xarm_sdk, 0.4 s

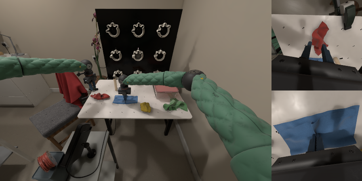R 851 130 14, 0 0 -100, -1 -100 0, 2. L 857 411 132, 0 0 -100, 98 -18 0, 33. Base. Head 2 36. Camera 153 8 637, 80 3 -60, 4 -100 0
right.set_servo_cartesian([851.4, 129.9, 13.6, 179.8, 0.0, -0.4])
right.set_gripper_position(14)
left.set_servo_cartesian([856.7, 411.4, 132.0, -179.9, 0.3, 79.9])
left.set_gripper_position(252)
base.move(0.0, 0.0, 0.0)
head.move(2.0, 36.1)

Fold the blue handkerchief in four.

right.set_servo_cartesian([851.6, 129.7, 35.2, 179.8, 0.0, -0.4])
right.set_gripper_position(0)
head.move(1.9, 36.0)
